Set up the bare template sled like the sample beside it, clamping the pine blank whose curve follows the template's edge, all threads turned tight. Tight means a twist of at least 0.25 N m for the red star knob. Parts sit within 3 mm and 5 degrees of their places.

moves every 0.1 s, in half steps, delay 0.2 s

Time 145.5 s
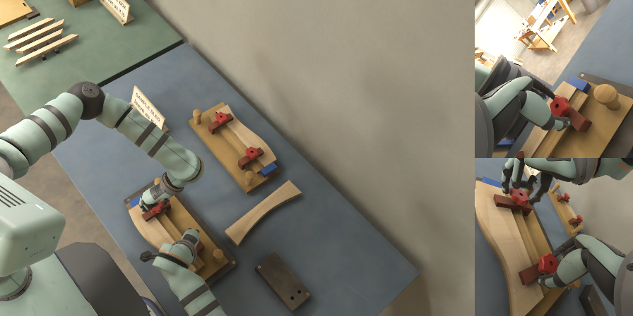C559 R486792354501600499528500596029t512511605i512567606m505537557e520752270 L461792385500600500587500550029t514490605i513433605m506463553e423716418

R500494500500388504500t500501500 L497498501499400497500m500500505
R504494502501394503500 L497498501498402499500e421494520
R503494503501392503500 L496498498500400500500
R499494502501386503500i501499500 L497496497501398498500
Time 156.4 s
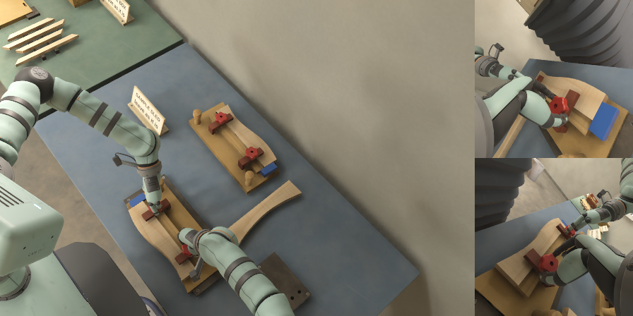C559 R486792355500600499436501577021t513517604i513563606m505537553e536719282 L460792386500600500475500597021t513483604i512437605m506462553e394714426

R500498500499612497500 L498496495500600500500t501489498i502512498
R500498500501618498500 L497498497500604500500t500487497i502514497
R500498500502618496500 L497498497502606501500t500483497i502515497
R500498500500618496500 L497498497502606501500t500481496i502517496
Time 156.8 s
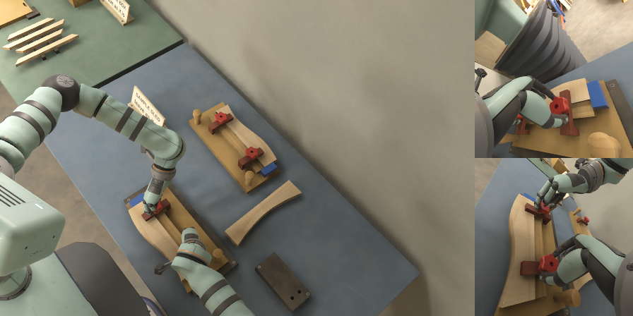C559 R486792355498600499509501600021t513516605i513562606m505538553e529740271 L461792386500600499545501589022t513484604i513438605m506462553e409717423

R500498500499614497500 L499498497502606501500t501479495i502518496
R498498499499598497500e358582534 L499498497503606499500t501477494i502519495
R499498497497574497500t503522495i501482495 L497498497503604499500t501478494
R499498497497542497500 L497498497502588501500t500478494
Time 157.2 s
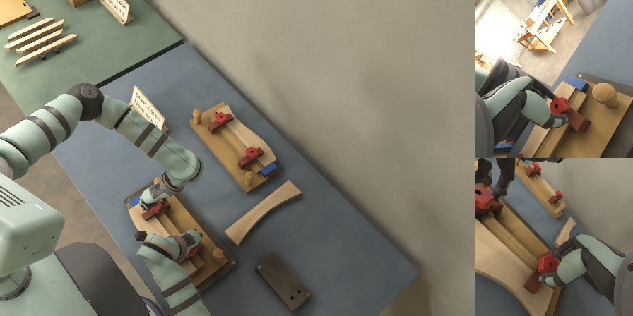C559 R486792355498600501582501558022t513515605i514561605m505538553e505763275 L460792386500600499596500529021t514484605i513438605m506462553e424717417

L499498497502566501500
L499498497500538500500
Lt499482496i503517496
Rt502523494 Lt498488498i502511498
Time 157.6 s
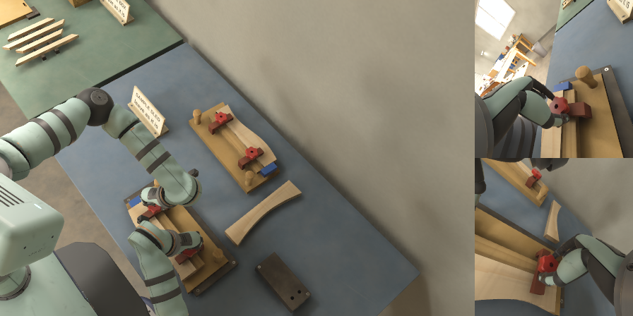C559 R486792355499600500594501534022t514515605i512561605m505538553e488771279 L460792386500600500596500471021t514484604i512438605m506462553e430717414

Lt498489498i502509498
Lt498487497i502512498
Lt499484496i502514497
Rt501512498i502490498 Lt499491499i501508499
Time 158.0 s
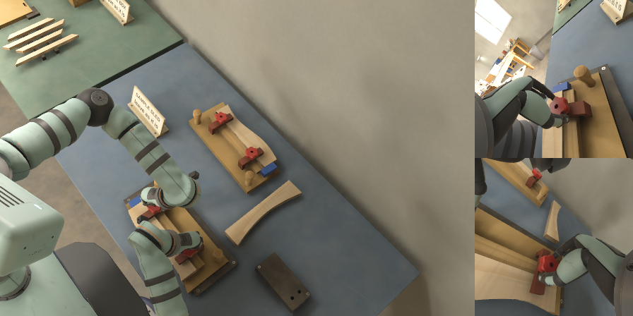C559 R486792355500600500594500534022t514515605i512561605m505538553e488771279 L460792386500600499595500469022t513484605i512438605m506462553e430717414

R498496499500498500500t500501500i500499500 L498496499500498500500t500499500i500501500
R498496499500494500500t500499500i500501500e520492500 L498496499500494500500t501501500i500499500
R498498499500488500500t500498500i500501500 L499498497502488501500t501502500i500498500
R499498497500474500500t500498500i500502500 L499498497502476501500t500502500i500498500
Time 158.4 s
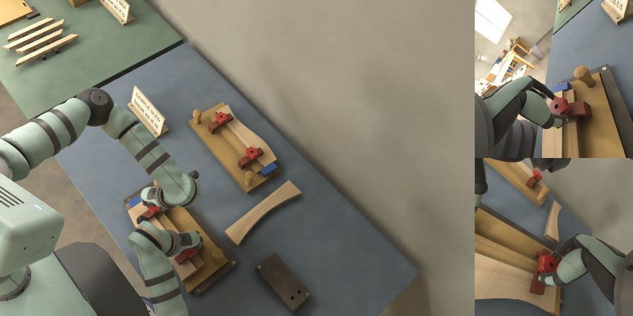C559 R486792355500600500593500536023t514514605i512562605m505538553e488771279 L460792386500600499595500470023t513485605i512437605m506462553e430717414

R501498498500454500500t500498500i500502500 L499496497501456498500t500502500i500498500
R500496500500432500500t499497500i500504500m500499503 L499496497501434498500t500503500i500497500
R498496499501408503500t499499500i501503500m500499506e636408479 L498498499500412500500i500498500m500500501
R499498497501394503500m500498506 L500498500498398499500m500501505
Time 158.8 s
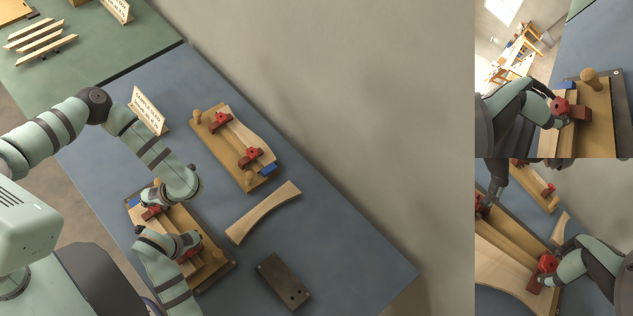C559 R486792355500600500580500559027t514512605i512564605m505538553e499766277 L460792385500600500600500496026t513487605i512434605m506462553e429717414

R500496496499390502500m500500505 L498498499498394499500t499500500
R499494497499388502500t499501500m500500504 L498496499500394500500m500500505
R496496498499386502500m500501503 L496496498500394500500m500500505e429500528
R496496498500392504500 L496498498498398499500m500500505
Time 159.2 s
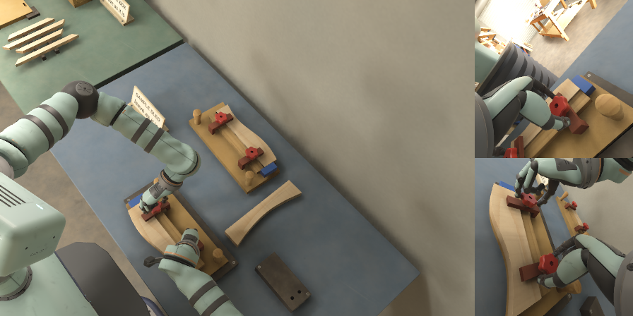C559 R486793354501600499514501599028t513511605i513567605m505536559e525745272 L461792385500600500574500567029t513489605i512433605m506463557e420717419

R498494499500406504500m500500501e536382557 L498498499498410499500
R502494501501416503500m500500501 L498498499500418500500
R505496502500416500500e499452552 L498498499501418498500
R504496502500412500500 L498498499501414498500
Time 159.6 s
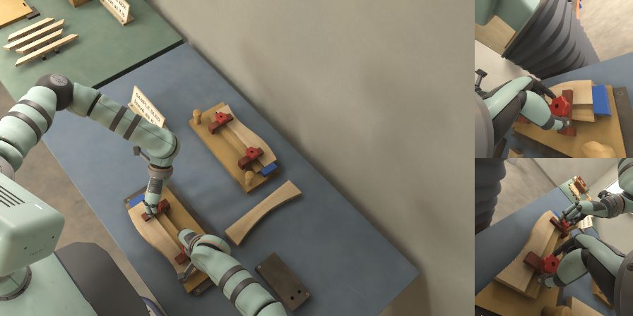C559 R486793354500600499435501576028t513512605i513567605m505536562e537717282 L460792385499600500503500600028t512489605i512433605m506463562e401717425

R496494498501408503500 L497496497501412498500e444480508
R495494498500408504500 L497496497501414498500
R497496497499410502500 L497498497501416498500
R499498497500412500500 L498498495498418499500e454516495
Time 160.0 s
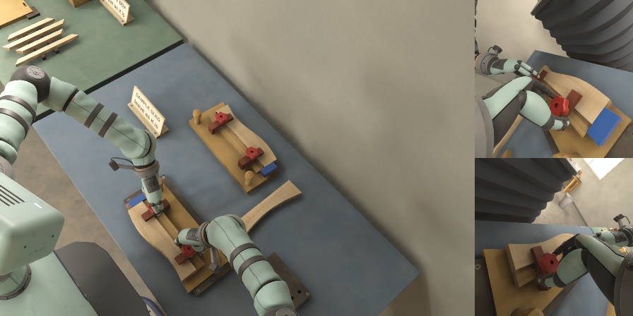C559 R486792355501600500404501526028t513512605i513567605m505536562e534719288 L460792386499600501447499585028t512489605i512433605m506463562e391714426

R498498499500414500500 L499496493498420499500e434566482
R498496499500412500500 L499496497501420498500
R497496497501402498500 L500496500501426498500
R499496497501400498500e449488567 L502496501501442498500
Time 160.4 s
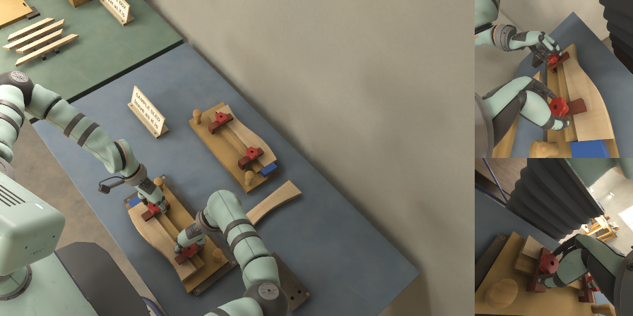C559 R486792355499600500408499461028t513512605i513567605m505537562e527722301 L460792385499600499408499538028t512489605i512433605m506463562e380718425

R502498496499416497500 L502496501503468499500
R502498496499440497500 L501498498
R501498498501468498500
hold
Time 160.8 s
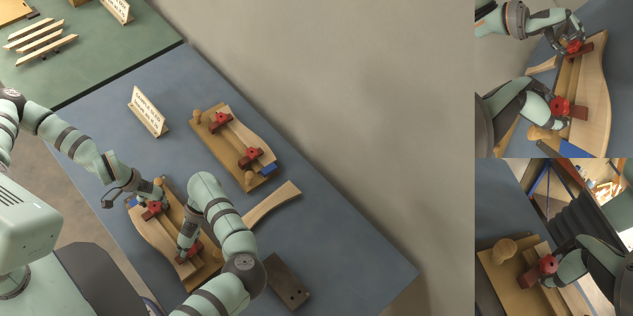C559 R486792355499600499452499412028t513512605i513567605m505537562e517720314 L460792386500600499400500504028t512489605i512433605m506463562e374729421

R500498496
hold
Rt500504500i500496500 Lt500496500i500504500
R501498498500502500500t500505500i500495500 L499498497500502500500t500495500i500505500
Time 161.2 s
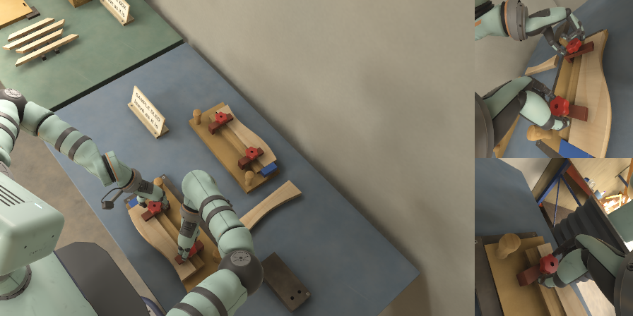C559 R486792355499600500460500408028t513512605i513567605m505537562e516720316 L460792385500600500400500505028t512489605i512433605m506463562e374729421

R501498498500504500500t500505500i500495500 L499498497500504500500t500495500i500505500
R501498498501506498500t500505500i500499500 Lt500495500i500501500
R499496497501508498500t500501500i500498500 Lt500499500i501503500
R499496497500514500500t501511498i501487498m500500499 L499496497500502500500t501488497i502514497m500500499
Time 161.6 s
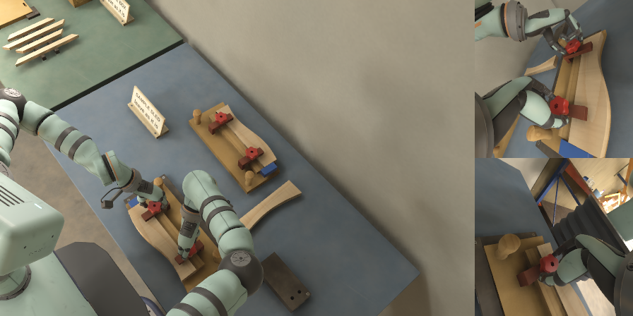C559 R486792355500600500459499409023t513515605i513565606m505537562e516720315 L460792385500600500400500506023t513485605i512436606m506463562e374729421

R499498497500524500500t502522494i503476494m500500497 L499496497500506500500t502478494i503525493m500500497
R501498498502544501500t503528490i504471490 L499498497500512500500t502472491i504530490
R501498498502566501500t503527491m500500497 L500496496500522500500t502474492m500500497
R501496498500590500500t503528491i503470490m500500497e543502447 L500496496500542500500t501473491m500500497
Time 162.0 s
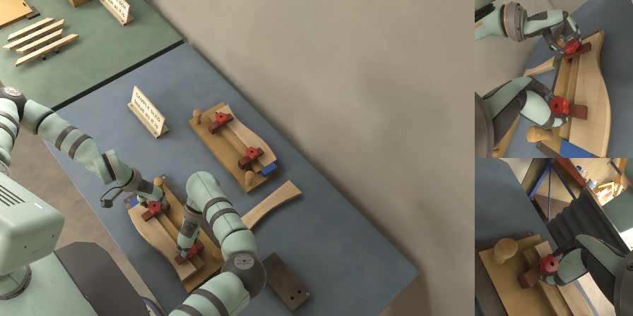C559 R486792355500600500445500416020t512518605i513563605m505537561e517720314 L460792386500600500400500510020t513483604i512437605m506463561e374728421

R502496496500604500500t504528491 L498498495500560500500t502473491i504529490
R501498498500604500500i502471490m500500497 L498498495500574500500m500500497
R501498498502598501500 L499498497502582501500
R501496498502592501500e535492435 L500496500502576501500
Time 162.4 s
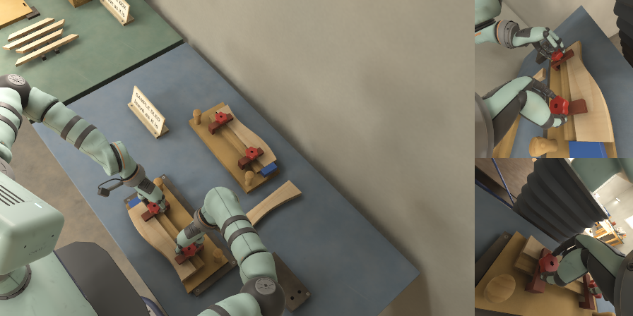C559 R486792355500600499405500470019t512518604i514563605m505537557e526721303 L460792385500600500410500544020t511482604i516437606m506463557e378720424

R501496498502588501500t506528490i499470489m500500498 L499496497500566500500t505473491m500500498
R501498498502576501500 L497496497498560499500
R499496497500564500500t510527491m500500498 L497496497498556499500
R499496497500558500500t512526491i488470488m500501498 L497496497500554500500m500499498
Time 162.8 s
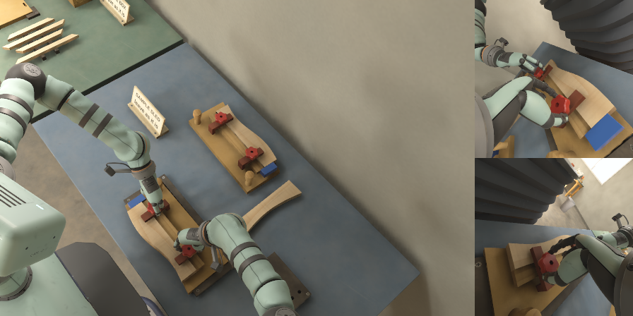C559 R486792355500600500407500537016t509520604i526561606m505537555e534720289 L461792386500600500445500584020t515483604i518437606m506463555e389712427

R500496496501556498500t514525491i486470487 L495496496502554501500
R500496496500556500500t516526490 L499496497502554501500
R500498500500556500500i497470488 L501498498502552501500
R500496500500548500500i501471490 L501498498500546500500
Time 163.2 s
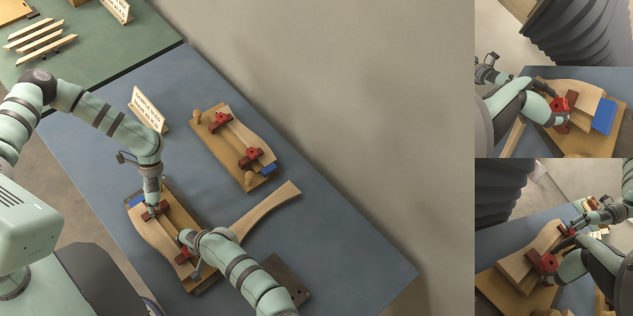C559 R486792354500600500432500573019t512518604i517563606m505538553e537714284 L460792385501600500483500599020t518483604i518439606m506462553e395716426

R498496499502538501500 L501496498500536500500
R496496498502524501500t510530489i496471489 L502496496502520501500
Rt511530489i499472490
R500496500 L503496499
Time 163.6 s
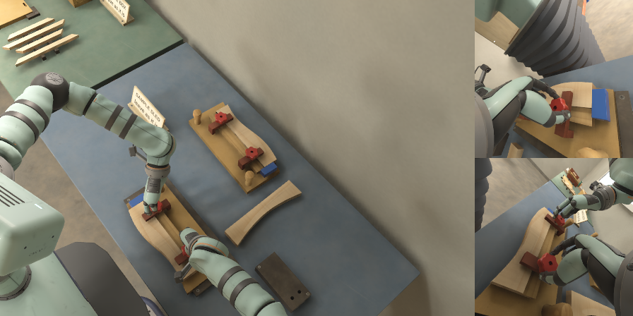C559 R486792355499600500460500592020t514517605i518561606m505538553e536722278 L460792385500600499514500599017t521482604i519442605m506462553e403717425

Ri496471489
Ri499472490
hold
Lt494474491
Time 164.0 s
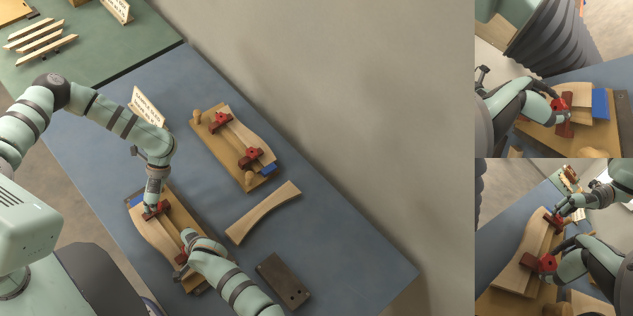C559 R486792355500600500460500592020t515517605i519561606m505538553e536722278 L460792385500600500514500599017t521481604i519441605m506462553e403717424

Rt510531489i501474491
L501498498500500500500
hold
L501496498
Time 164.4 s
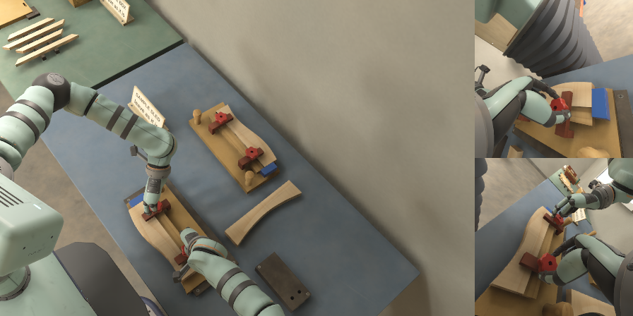C559 R486792355499600500460500592021t516516605i514561605m505538553e536722278 L460792385500600499514501599017t521481604i519441605m506462553e403717424

hold
Rt509529490 Lt496475492
Rt504515497i500488497 Lt496488498i498512497
Rt499500500i500501500 Lt500501500i500499500
Rt500499500
Rt501499500i500502500 Lt500501500i501499500
R499498497t501499500i500502500 Lt499501500i501499500
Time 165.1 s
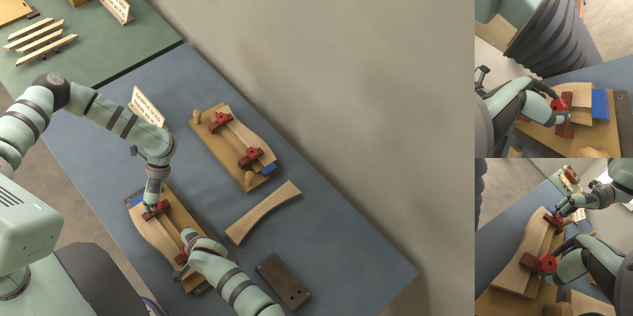C559 R486792355499600500460500592023t515515605i514563605m505538553e536722278 L460792385500600499514501599019t521483604i518440605m506462553e403717425

Rt501498499i500503500 Lt499503500i501498500
Rt500493499i500506500m500499504 Lt495507500i498493500m500501504
Rt498496500i499504500m500498506 Lt492507500i496493500m500500505
Rt498498500i499501500m500499507 Lt493503500i495496500m500500505
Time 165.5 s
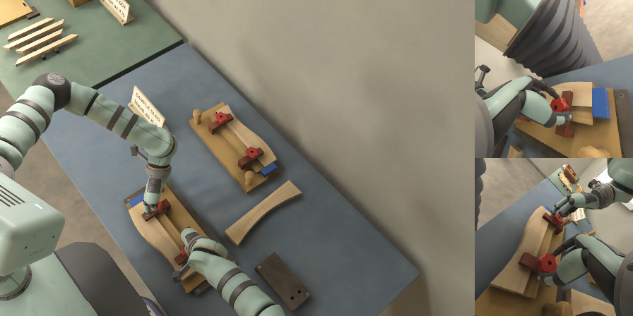C559 R486792355499600500461500592026t516513605i514565605m505538553e536723277 L460792385500600499514501599023t521485604i519437606m506462553e403717425

Rt498501500m500500505 Lm500500505
Rm500501504 Li497501500m500501504
Lt499499500m500501504
Rt499501500 Li499500500
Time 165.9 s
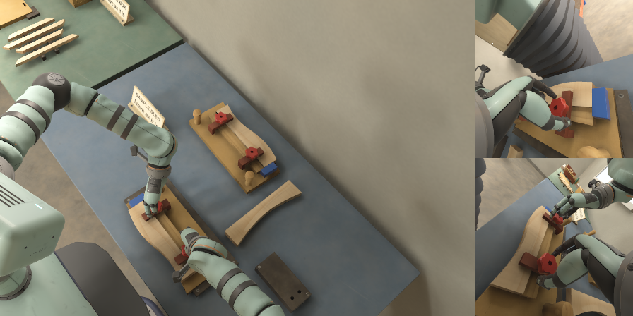C559 R486792355499600500461500592030t514510604i513568605m505536560e536723277 L460792385500600499514501599030t514490604i514432606m506463559e403717425

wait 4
R498498499
hold
hold
R498496499500498500500 L499498497500498500500
R498496499500492500500t500501500 L501498498500490500500
R499498497501482498500 L501496498500478500500
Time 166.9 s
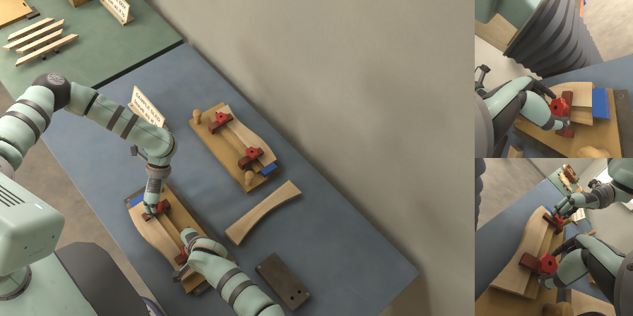C559 R486792355499600500461500592029t513511604i513568605m505537562e536722278 L460792385500600499514501599028t513489604i513432606m506463562e403717425

R497498497500468500500 L501496498500460500500
R495498496500458500500 L501496498500444500500
R497496497500456500500 L498498499500444500500
R499496497500462500500 L498498499501452498500
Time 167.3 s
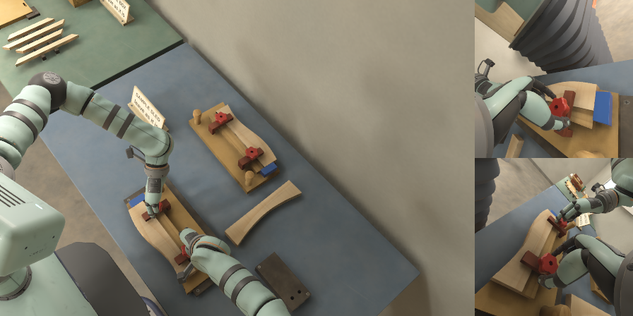C559 R486792355500600500448500585029t513511604i513568605m505537562e537718281 L460792385500600499496500600028t513489604i513432606m506463562e399717425

R498496499500478500500 L499498497501472498500
hold
L502496496500498500500
hold
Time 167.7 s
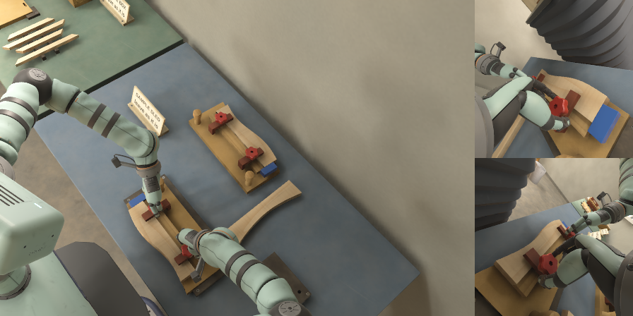C559 R486792355500600500428500569028t513511604i513567605m505537562e536709288 L460792385500600500463500593028t513489604i513432606m506463562e392716426

hold
Rt500503500i500497500 Lt500497500i500503500
Rt500505500i500495500 L499498497500502500500t500495500i500505500
Ri500495500 Li500505500
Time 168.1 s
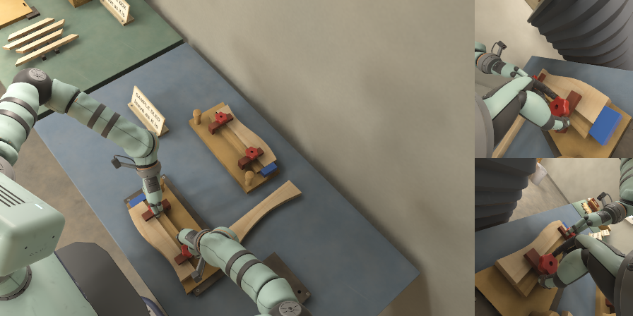C559 R486792355499600500427500569028t513512604i513567605m505537562e536709288 L461792385500600500462500593028t513489604i513433606m506463562e392716426

Rt500504500i500495500 L501496498500502500500t500496500i500506500
Rt500504499i500495499 L501496498500504500500t499499500i500502500
Rt501515497i502485496m500500498 L499496497500506500500t500489498i501512497m500500499
Rt502525493i503475492m500500497 L499498497500510500500t501478495i503522494m500500497
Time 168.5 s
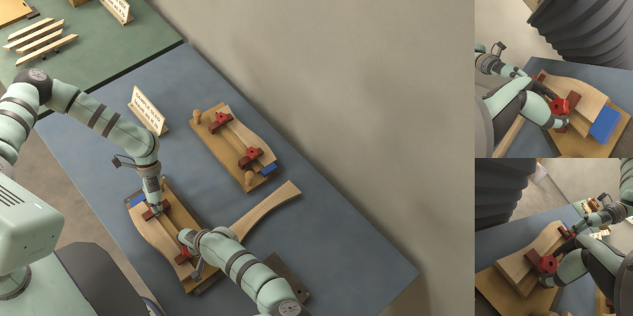C559 R486792355499600500427500569023t513514604i513563606m505537562e536709288 L461792385500600499464501593023t513486604i513437606m506463562e392716426

Rt503528492i504473491 L501498498500518500500t502471491i504528490
Rt503528492i503473491m500500497 L501496498502526501500t501472492m500500497
Ri503473491 L501496498502538501500t500471491i504528490m500500497e534500497
Rm500500497 L499496497500546500500
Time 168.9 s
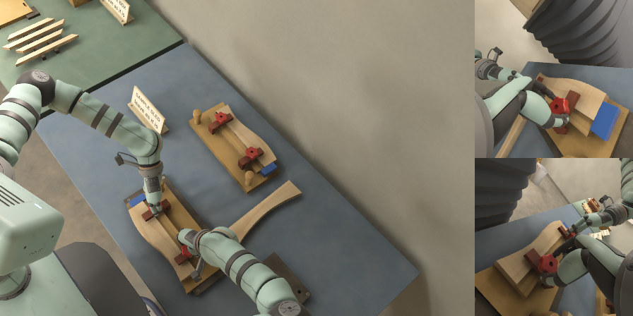C559 R486792355500600500427500569021t512516604i514562605m505537559e536709288 L461792385500600499474501597020t516484604i513439605m506463560e394717426

L499496497500550500500t496472491m500500497
L502496496501552498500t497472491
Rt503528491m500500498 L507496494500552500500t498474491i489518492m500500497
L510496493500550500500
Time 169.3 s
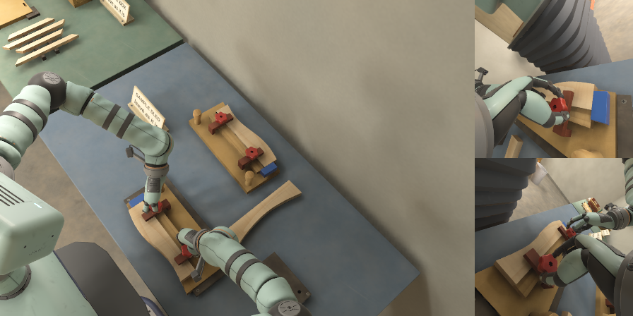C559 R486792355500600500427500569021t512516604i513561605m506537556e536709288 L460792386500600500508500600012t518481604i528448604m506463556e401717425

R502498496 L504496495500486500500t497477492i491516493m500500498
Rt504529491i503475491m500501498 L507496494i497521491m500499498
L511496494501486498500
hold
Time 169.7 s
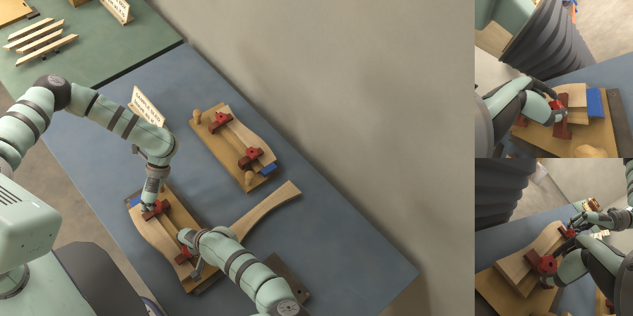C559 R486792355500600500427500569021t512515604i514560605m506537554e537709288 L458792386499600500518501598007t518475603i518446604m506463554e404718424

Li495518492
hold
L502496496500500500500
hold
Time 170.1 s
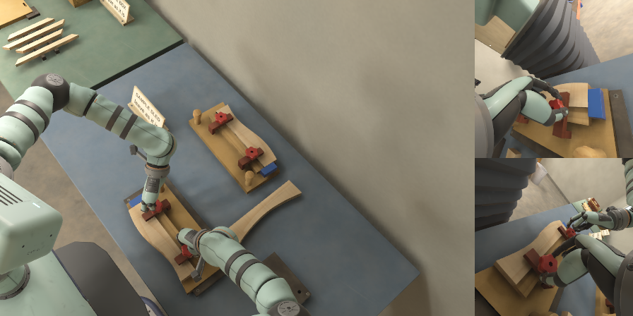C559 R486792355500600500427500569021t512516604i514561605m506538553e537709288 L458792386500600500517500599008t520475603i522448604m506462552e403718424

Lt498478492i497522491
Rt505529491
Rt504522494i501480494 Lt499483494i498518493
Rt501508499i500493499 Lt500496499i502506498
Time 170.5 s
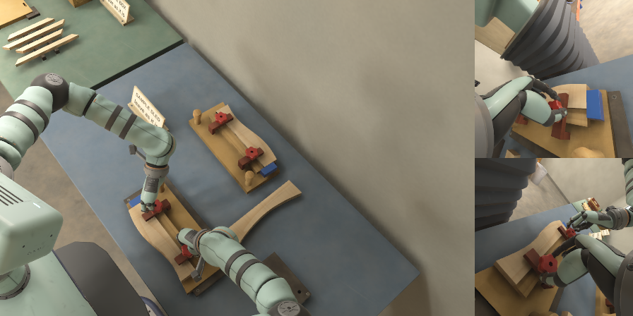C559 R486792355500600500427500569021t512516604i514561605m506538553e537709288 L457793386499600500518501598007t517474603i517447604m506462552e402718425

Rt501500500i500501500 Lt498509502i504498500
Rt500499500i501501500 Lt497510502i503496500
Rt500498500i501501500 Lt495509501i502497500
Rt500498500i501501500 Lt495508501i501497500
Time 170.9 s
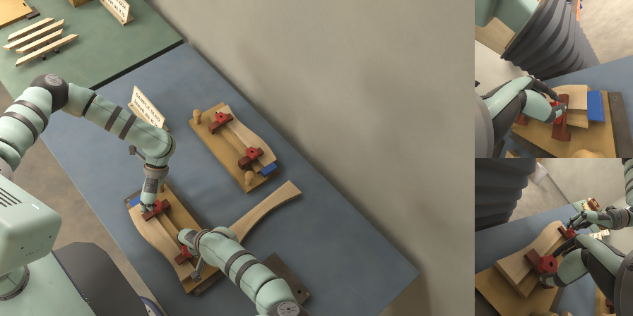C559 R486792355500600500427500569024t512514604i514564605m506538553e537709288 L458792386499600499517501598004t523471602i519447604m506462552e402718424

Rt501494500i501504500m500500501 Lt493513502i499492501m500501502
Rt501496500i499505500m500499504 Lt492516501i497487501m500501506
Rt501498500i499504500m500498506 Lt491515501i494485501m500502506
Rt500501500i498501500m500499506 L499498497t495508500m500501506
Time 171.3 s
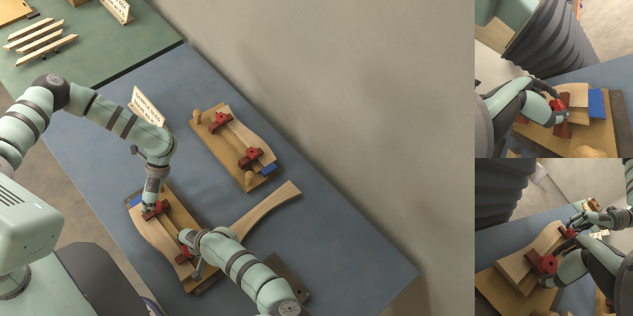C559 R486792355499600500427500569029t512511604i515566605m506538553e537709288 L459792386499600500517501598017t518481603i520440605m506463553e403718424

Ri499499500m500500505 Lt499501501i496498500m500500505
Rm500500504 Lt500497501i497503500
Lt501497501i498504500
Lt500498500
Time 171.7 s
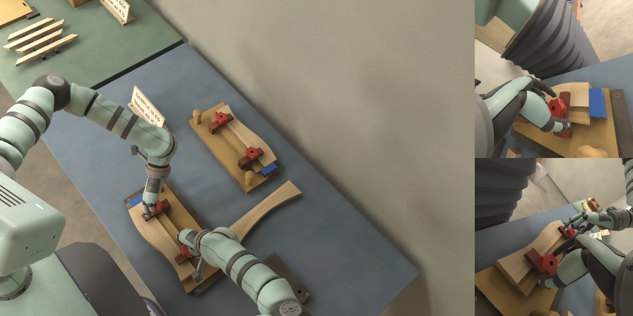C559 R486792354499600500427500569029t513511604i513568605m506537560e537709288 L459792386499600500517500599032t512491604i514429606m506464561e403718424

hold
R499494497t500497500i500503500 L499494497t500503500i500498500
R500478496 L501476498
R501456492 L501456503
R511436481 L490436513
